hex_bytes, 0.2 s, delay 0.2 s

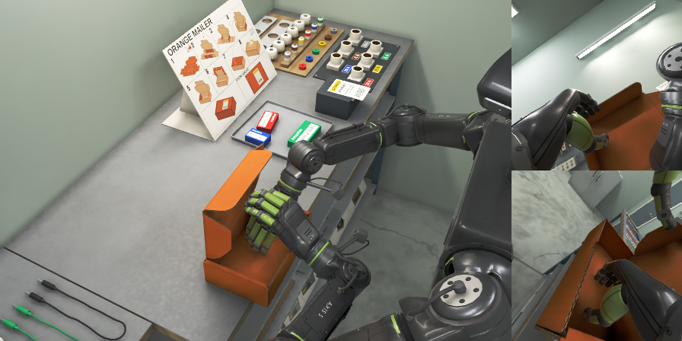R 33 960 812, -19 98 9, -52 -2 -85, 57, tips 14 11 124, 20 84 125, 4 81 125, -12 83 122, -27 84 109. L 9 773 734, -76 31 58, 25 95 -18, 46, tips 15 -17 124, 21 -77 125, 4 -78 126, -12 -77 122, -27 -80 109. Base. Camera 1797, 0 67 74, 100 0 0

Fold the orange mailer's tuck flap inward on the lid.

7F07E165481B8118047418017F38038008008008008008008008008008008008007E78277FB77589C87185E800800800800800800800800800800800800800800800800800800
